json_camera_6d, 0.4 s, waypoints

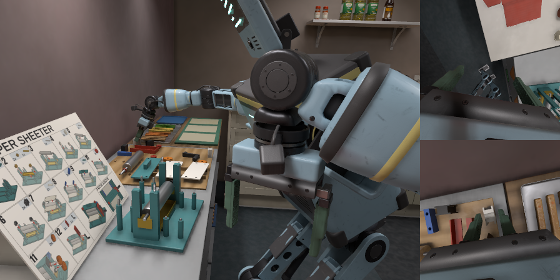R -373 -9 1527, -44 86 26, 4 -28 96, 37. L 85 127 412, -3 96 27, -85 -17 49, 110. Base. Camera 471, 3 -96 -27
{"right": {"position": [-0.373, -0.009, 1.527], "rotation": [-0.897, -0.434, -0.087, 0.040, -0.275, 0.960], "gripper": 0.037}, "left": {"position": [0.085, 0.127, 0.412], "rotation": [-0.520, 0.217, -0.826, -0.853, -0.165, 0.494], "gripper": 0.110}, "base": [0.000, 0.000, 0.000]}

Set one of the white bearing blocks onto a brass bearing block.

{"right": {"position": [-0.373, -0.011, 1.525], "rotation": [-0.897, -0.434, -0.087, 0.040, -0.276, 0.960], "gripper": 0.011}, "left": {"position": [0.085, 0.127, 0.412], "rotation": [-0.520, 0.217, -0.826, -0.853, -0.165, 0.494], "gripper": 0.110}, "base": [0.000, 0.000, 0.000]}
